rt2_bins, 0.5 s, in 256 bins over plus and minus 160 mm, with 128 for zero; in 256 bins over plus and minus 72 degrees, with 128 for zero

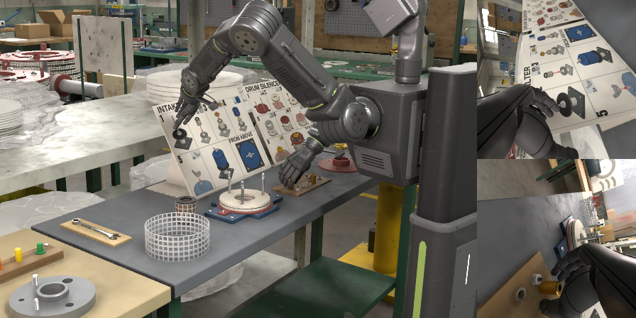R 401 53 30, 41 15 -90, -34 94 0, 36, tips 12 15 104, 18 63 105, 3 63 105, -10 64 102, -23 65 92. L 548 356 231, 44 34 -83, -60 80 0, 56, tips 13 -5 104, 18 -74 106, 3 -74 105, -10 -74 102, -23 -76 91. Base. Camera -868 1276 614, 75 -60 -28, -62 -78 1

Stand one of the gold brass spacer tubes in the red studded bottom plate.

0 128 128 128 128 128 128 184 128 133 128 128 122 128 128 123 129 128 121 128 128 123 128 128 128 128 128 128 128 77 128 128 128 128 128 128 128 128 128 128 128 128 128 128 128 128 128 128
